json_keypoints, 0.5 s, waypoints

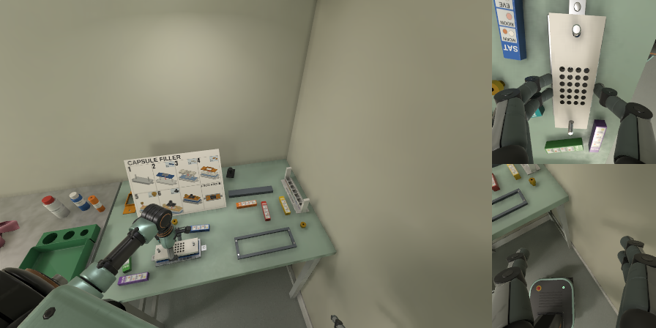R 297 -247 162, 68 0 -73, 0 -100 0, 126, tips 0 -75 146, 12 74 147, -12 74 147. L 362 403 51, 2 -1 -100, -86 -51 -1, 56, tips 0 36 145, 12 -37 147, -12 -37 147. Base. Camera 130 27 823, 70 24 -67, 32 -95 0
{"right": {"points": [215.5, -246.7, 250.0, 297.1, -173.7, 162.0, 297.4, -319.8, 162.4], "thumb": [0.0, -74.9, 145.6], "index": [11.5, 73.7, 146.7], "middle": [-11.5, 73.7, 146.7]}, "left": {"points": [360.6, 403.9, 171.4, 329.7, 383.7, 51.1, 395.3, 422.2, 51.8], "thumb": [0.0, 36.2, 145.1], "index": [11.5, -36.9, 146.8], "middle": [-11.5, -37.0, 146.6]}, "base": [0.0, 0.0, 0.000]}

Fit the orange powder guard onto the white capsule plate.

{"right": {"points": [215.4, -245.9, 250.3, 297.0, -172.9, 162.3, 297.3, -319.0, 162.7]}, "left": {"points": [349.1, 398.1, 214.6, 312.3, 366.1, 88.1, 412.6, 441.0, 102.8], "thumb": [0.0, 65.7, 146.1], "index": [11.5, -64.5, 146.9], "middle": [-11.5, -63.6, 146.7]}, "base": [-0.1, 0.3, 0.000]}
